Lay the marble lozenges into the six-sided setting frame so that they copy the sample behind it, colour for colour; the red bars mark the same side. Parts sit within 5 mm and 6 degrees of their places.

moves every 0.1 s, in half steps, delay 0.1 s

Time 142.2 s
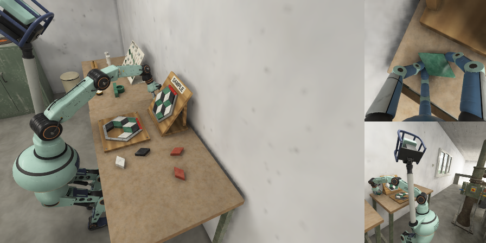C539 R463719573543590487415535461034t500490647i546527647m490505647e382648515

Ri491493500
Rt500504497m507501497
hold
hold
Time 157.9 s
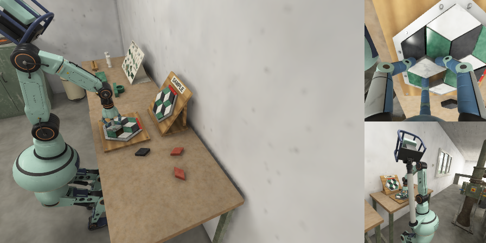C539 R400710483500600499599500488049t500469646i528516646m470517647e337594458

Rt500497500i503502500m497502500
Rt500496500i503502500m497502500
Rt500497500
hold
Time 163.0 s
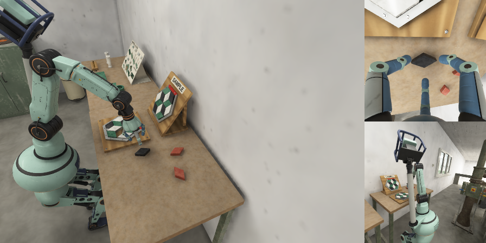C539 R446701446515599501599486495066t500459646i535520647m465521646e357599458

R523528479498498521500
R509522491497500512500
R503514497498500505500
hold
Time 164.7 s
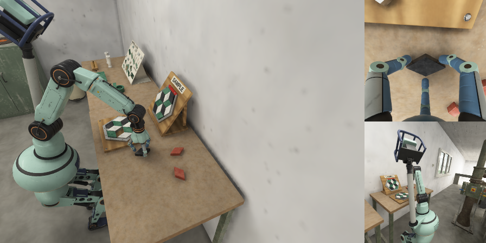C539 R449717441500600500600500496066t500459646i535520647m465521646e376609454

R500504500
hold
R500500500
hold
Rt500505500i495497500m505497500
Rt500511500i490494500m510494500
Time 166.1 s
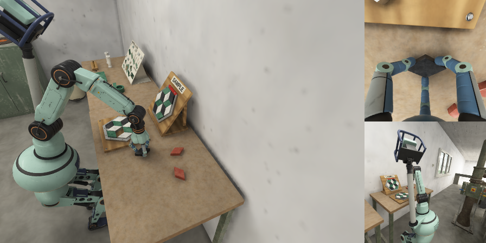C539 R449718441500600500600500496049t500469646i528515647m471517647e377609454

Ri485494495
Ri485495495m515492495
hold
R500498500
R500486500
R498470501499498498500
R485448511499484487500
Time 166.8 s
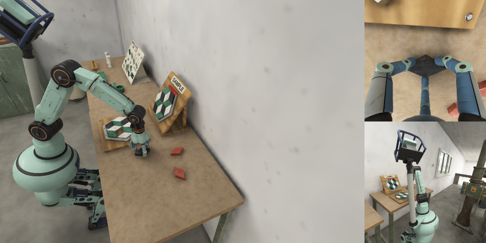C539 R449716441501600500600499496048t500469646i528515646m471517647e375608455

R471434524500468476500
R445444544499456472500
R427468558494452476500
R420486566491450484500
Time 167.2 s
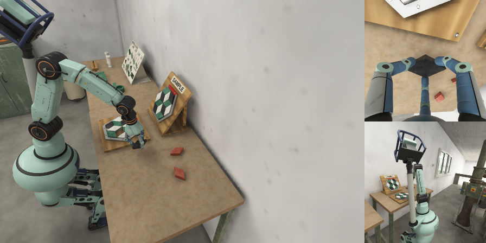C539 R443705447515599501597485517048t500469646i528515646m471516647e359600457

R417494570490448493500
R419498569491450504500i485496495
R421500568490450513500
R429502562492454521500
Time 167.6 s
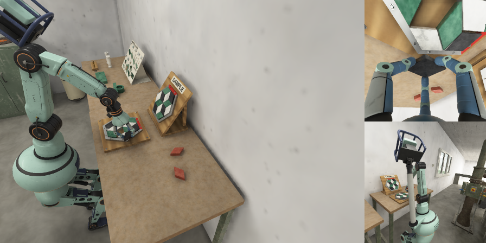C539 R426703462522598501582481554048t500469646i528515646m471516647e340594460

R441504555494460527500
R459506540495470524500
R473508527497480519500
R484510514499488513500
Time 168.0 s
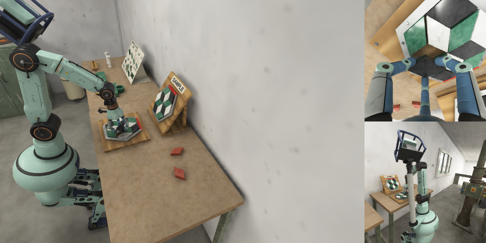C539 R412704473506600500564496577048t500469646i528516646m470517647e337594459

R493506505501494508500
R501502502
hold
R500500500
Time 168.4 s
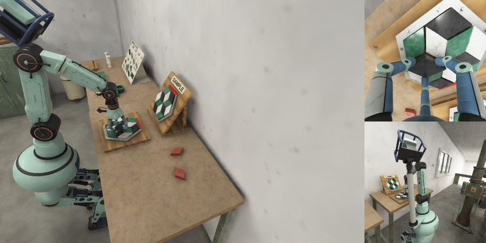C539 R410706475500600500559500580048t500469646i527516646m470517647e340594459

Ri485496495m516493494
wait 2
R499506498
R501514497497498499500
R502516499
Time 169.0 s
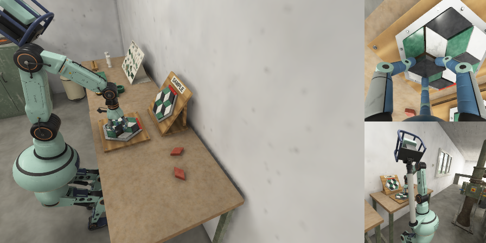C539 R410706475500600500560500580049t500469646i527516646m470517647e340595460

R500512500500498500500
R498510501
R500508500
R500506500
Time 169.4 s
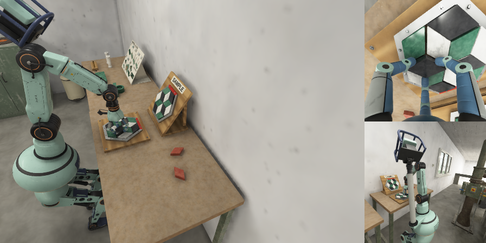C539 R410709475500600499558501581049t500469646i527516646m470517647e342595460

hold
hold
R500500500
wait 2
Rt500506498i489497497m513495496
Rt500502499i496499499m505498499
Rt500499500i501501500m499500500
Rt500497500i503502500m497501500
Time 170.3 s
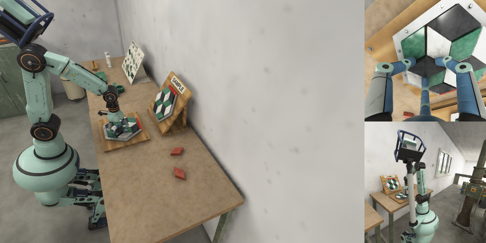C539 R410710475500600499558500581050t500469646i528516646m469517647e342595460

Rt500497500i503502500m497502500
R500502500
Rm500501500
Rm501500500
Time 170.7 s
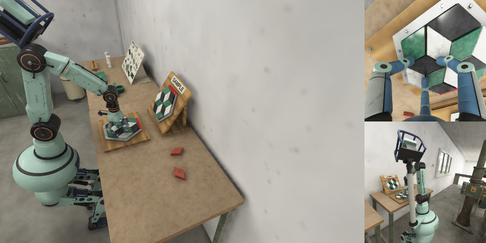C539 R410710475500600499558500581056t500465646i530518646m467519647e343595460

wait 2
R500486500t500487500i513507500m490506500
R498466501501502497500t500480500i523513499m481511499
R492438506507508482500i517509500m485509500
R480418513514516468500i508504500m493504500
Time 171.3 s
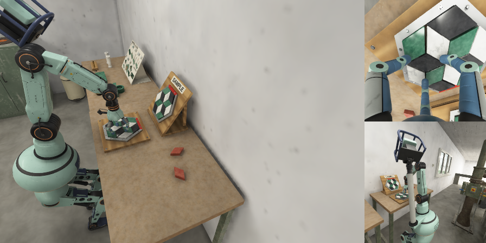C539 R410705475503600500560498580086t500450646i545526646m455526647e334594458

R458410529520520461500t500497500
R441416546521522464500i499500500
R433432556519522474500
R432450559517522484500
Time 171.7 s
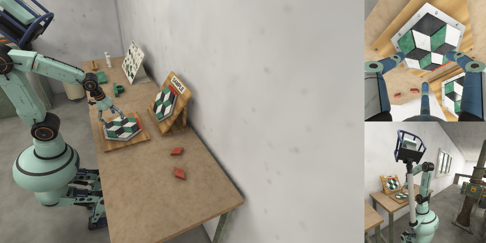C539 R401687483531595511567470568095t500445646i549528647m452528647e305595443

R439460555512518492500
R447468548509514500500
R462478537506510504500
R473484527504508505500
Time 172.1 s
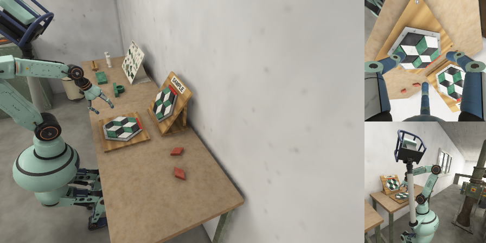C539 R389679493538592514572462557095t500445646i548528646m452528647e305598428

R483490516
R492496508501502502500
R497498503
hold
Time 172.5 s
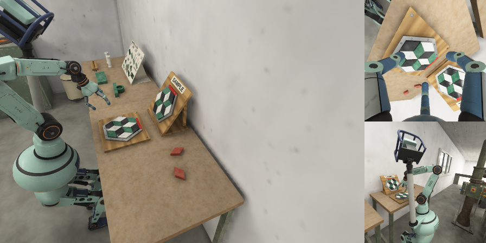C539 R385677497537592514575462553095t500445646i548528646m452528647e309599423

hold
hold
hold
hold
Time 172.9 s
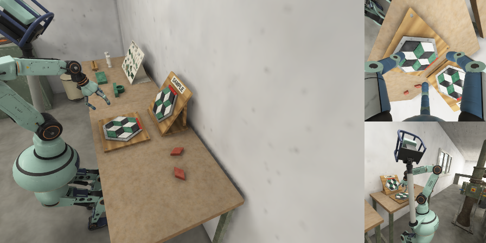C539 R385676497536592514576462553095t500445646i548528646m452528647e309599423

hold
hold
hold
hold
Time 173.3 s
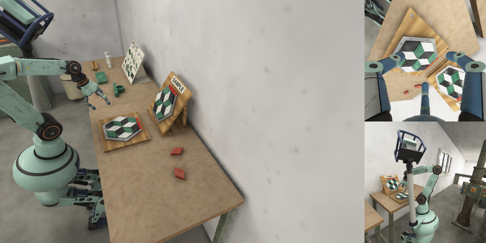C539 R385676497536592514576462553095t500445646i548528646m452528647e309599423

done
